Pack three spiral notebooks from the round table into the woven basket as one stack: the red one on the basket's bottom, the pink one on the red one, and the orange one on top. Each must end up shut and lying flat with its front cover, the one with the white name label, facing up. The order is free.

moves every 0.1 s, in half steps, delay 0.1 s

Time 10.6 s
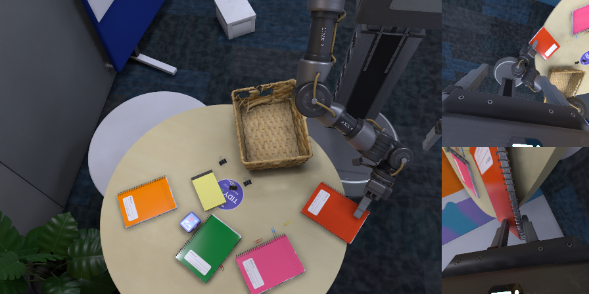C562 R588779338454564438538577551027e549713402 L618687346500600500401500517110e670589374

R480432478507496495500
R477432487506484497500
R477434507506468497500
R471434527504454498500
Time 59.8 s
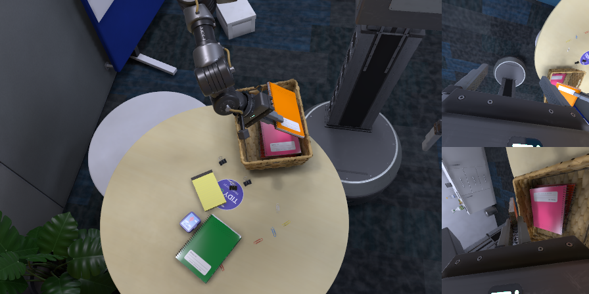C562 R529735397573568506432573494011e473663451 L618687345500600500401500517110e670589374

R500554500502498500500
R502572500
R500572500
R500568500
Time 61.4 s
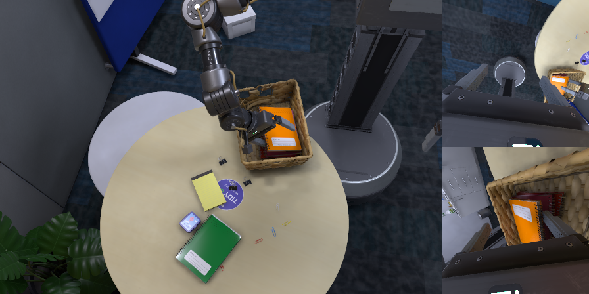C562 R531758397569572506428569493110e476673446 L618687345500600500401500517110e670589374

R494520499
R492526499500500504500
R492526499499500506500
R494522499498500516500
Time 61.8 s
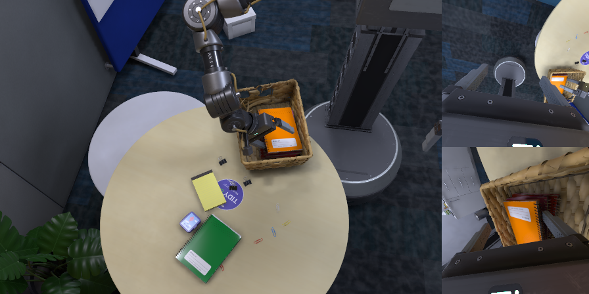C562 R530762397566575506426567493110e477674445 L618687345500600500401500517110e670589374

R496514500497500524500
R496510500497500530500
R496508502497500528500
R498506502498500518500
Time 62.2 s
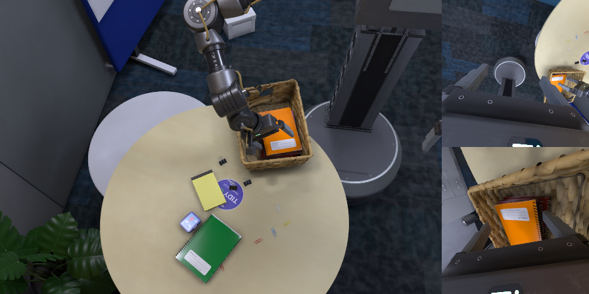C562 R529765397553585505416553492110e477674445 L618687345500600500401500517110e670589374

hold
hold
hold
hold
R486464498
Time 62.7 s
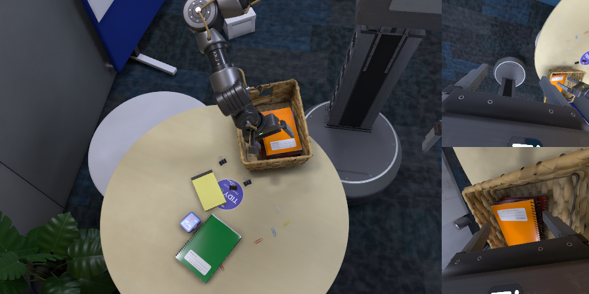C562 R529766397548587504413549492110e477674445 L618687345500600500401500517110e670589374

R472426497
R472400497
R486396500
R494402503502502500500
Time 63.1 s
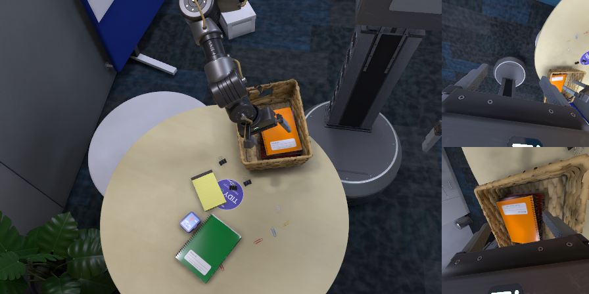C562 R524754397548588504413548492110e474667448 L618687345500600500401500517110e670589374

R497412508502504502500
R498428516502510502500
R497448522500516504500
R498472516500512502500
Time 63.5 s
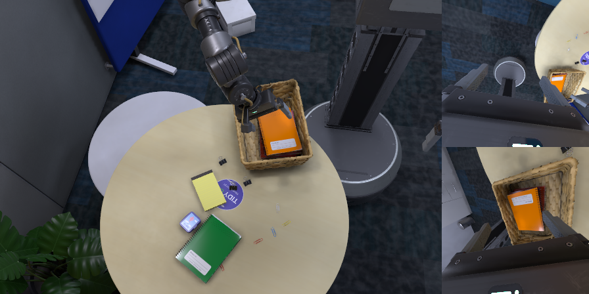C562 R523736398547588502412547495110e472659453 L618687345500600500401500517110e670589374

hold
hold
hold
hold
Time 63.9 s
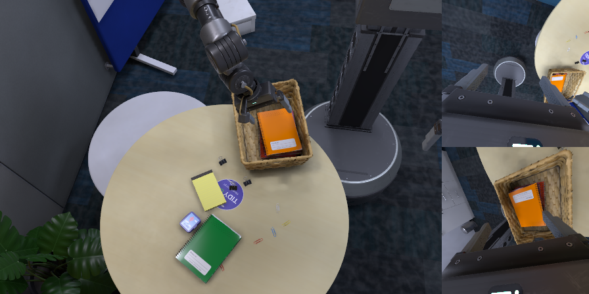C562 R523732401546589500411546500110e471657457 L618687345500600500401500517110e670589374

hold
hold
hold
hold
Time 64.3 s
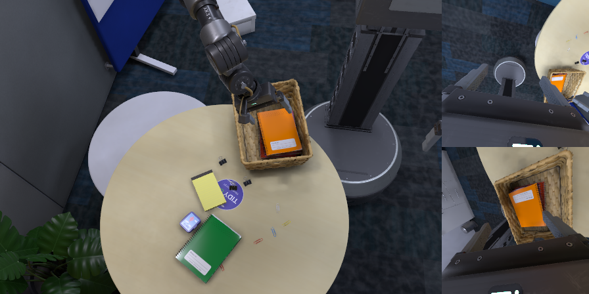C562 R523732400546589500411546500110e471657457 L618687345500600500401500517110e670589374

hold
hold
hold
hold
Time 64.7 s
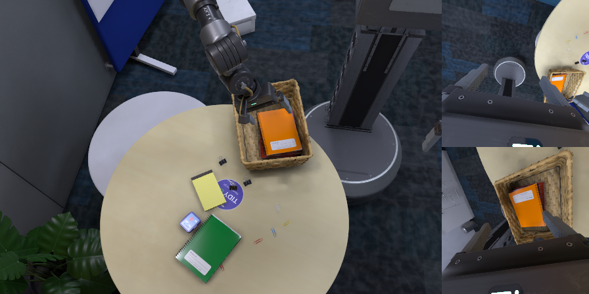C562 R523732400546589500411546500110e471657457 L618687345500600500401500517110e670589374

hold
hold
hold
hold
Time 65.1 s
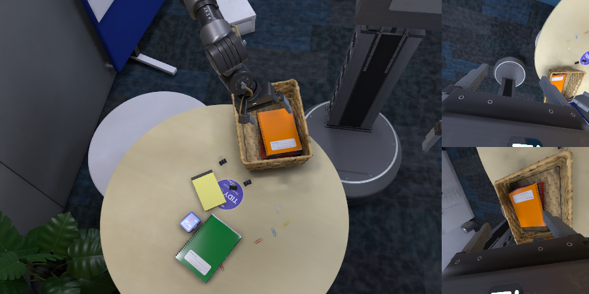C562 R523732400546589500411546500110e471657457 L618687345500600500401500517110e670589374

hold
hold
hold
hold
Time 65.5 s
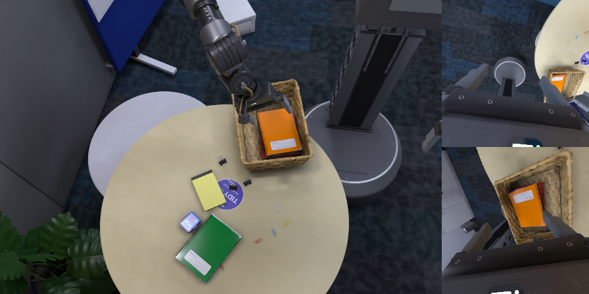C562 R523732400546589500411546500110e471657457 L618687345500600500401500517110e670589374

done
